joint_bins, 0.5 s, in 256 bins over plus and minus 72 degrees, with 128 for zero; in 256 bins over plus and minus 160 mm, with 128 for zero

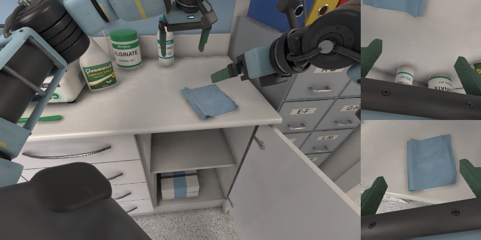R joints 129 4 -75 78 -99 53 13, 592 185 1026, 35 72 -59, 90 -44 0, 110. L joints 144 43 -87 76 80 -109 86, 619 372 1038, 20 28 -94, -84 55 -1, 110. Torso joints 296. Head 39 41. Camera 213 53 1205, 59 47 -66, 63 -78 0

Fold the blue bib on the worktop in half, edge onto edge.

128 128 128 128 128 128 128 254 115 108 126 97 119 144 118 93 128 128 128
